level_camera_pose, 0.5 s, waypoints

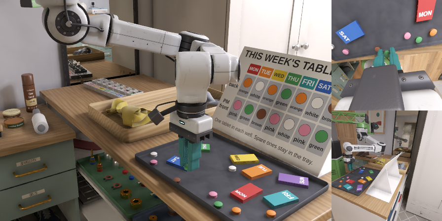R 56 393 723, 0 100 0, 62 0 -79, 17. Base. Camera 464, 0 34 94, 100 0 0
R514598431500600500562500421017 B500500500

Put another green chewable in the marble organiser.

R506588461500600500562500421000
